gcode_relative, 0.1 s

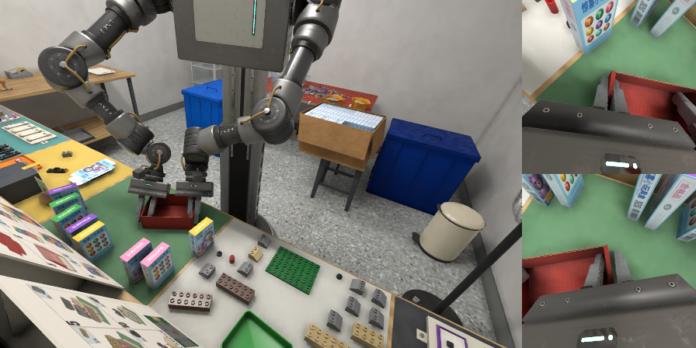R 478 -160 25, 67 4 -74, 24 -96 17, 20. L 440 -14 26, 62 15 -77, 24 -97 0, 6. Base. Camera 935 256 592, -81 -11 -57, -20 98 8

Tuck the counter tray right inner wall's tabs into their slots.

T1 G91 G1 X0.2 Y0.1 Z-0.3 A-0.2 B0.0 C0.2 S17.3
T2 G91 G1 X0.0 Y0.0 Z0.0 A0.0 B0.0 C0.0 S6.5
